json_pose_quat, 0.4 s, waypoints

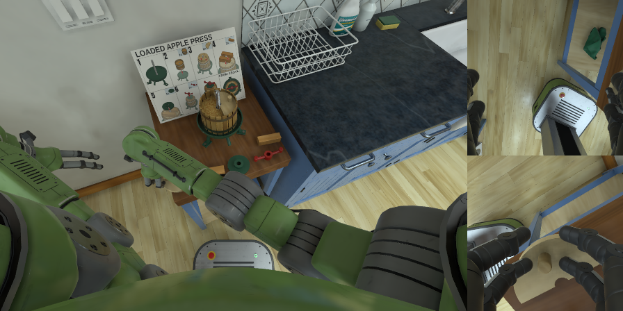R 392 279 839, 2 12 -99, 99 -13 0, 27, tips 18 -21 147, 18 22 147, -18 23 147, -18 -22 146. L 340 485 990, 15 -4 -99, 48 -87 10, 126, tips 18 74 147, 18 -74 147, -18 -74 147, -18 74 147. Base. Head 0 62. Camera 97 3 1567, 47 0 -88, 0 -100 0
{"right": {"position": [0.392, 0.279, 0.839], "rotation": [0.039, -0.751, -0.657, -0.046], "gripper": 0.027, "thumb": [0.018, -0.021, 0.147], "index": [0.018, 0.022, 0.147], "middle": [-0.018, 0.023, 0.147], "ring": [-0.018, -0.022, 0.146]}, "left": {"position": [0.340, 0.485, 0.990], "rotation": [0.036, 0.964, 0.253, 0.066], "gripper": 0.126, "thumb": [0.018, 0.074, 0.147], "index": [0.018, -0.074, 0.147], "middle": [-0.018, -0.074, 0.147], "ring": [-0.018, 0.074, 0.147]}, "base": [0.000, 0.000, 0.000], "head": [0.000, 1.083]}

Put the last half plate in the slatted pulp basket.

{"right": {"position": [0.392, 0.279, 0.840], "rotation": [0.039, -0.751, -0.657, -0.047], "gripper": 0.016, "thumb": [0.018, -0.015, 0.147], "index": [0.018, 0.017, 0.147], "middle": [-0.018, 0.017, 0.147], "ring": [-0.018, -0.017, 0.146]}}
